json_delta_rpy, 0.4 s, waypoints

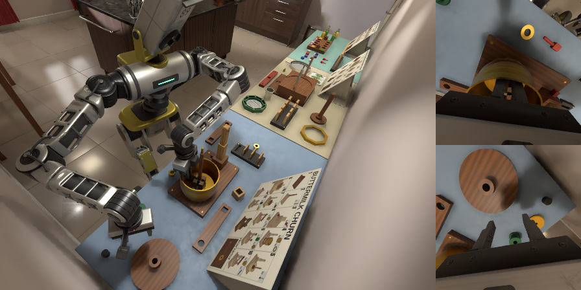R 473 -365 882, 0 0 -100, -43 -90 0, 58. L 387 -105 878, 7 5 -100, -46 89 1, 14. Base. Camera 749 -394 1581, -42 52 -74, 68 72 12

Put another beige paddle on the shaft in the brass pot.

{"right": {"position": {"x": 0.2, "y": -0.2, "z": 0.1}}, "left": {"position": {"x": -1.4, "y": -0.5, "z": 17.1}, "rotation": {"roll": 0.0, "pitch": 0.0, "yaw": 0.2}}}
